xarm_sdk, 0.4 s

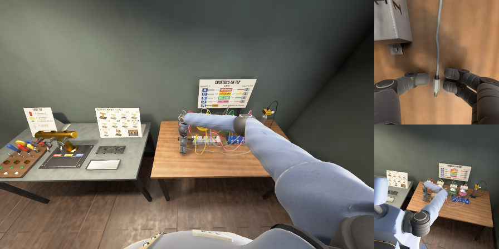R 812 -32 2, 0 -1 -100, -98 20 0, 28, tips 0 -26 158, 15 24 160, -15 24 160. Base. Camera 141 -10 970, 71 -5 -70, -8 -100 0
arm.set_servo_cartesian([811.7, -31.8, 2.0, 179.8, -0.4, -101.4])
arm.set_gripper_position(153)
arm.move_thumb(0.0, -25.8, 158.3)
arm.move_index(15.2, 24.3, 159.8)
arm.move_middle(-15.2, 24.2, 159.7)
base.move(0.0, 0.0, 0.0)

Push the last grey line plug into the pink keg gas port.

arm.set_servo_cartesian([810.7, -32.3, 1.1, 179.9, -0.4, -101.4])
arm.set_gripper_position(109)
arm.move_thumb(0.0, -21.8, 158.4)
arm.move_index(15.2, 19.2, 159.8)
arm.move_middle(-15.2, 18.9, 159.7)
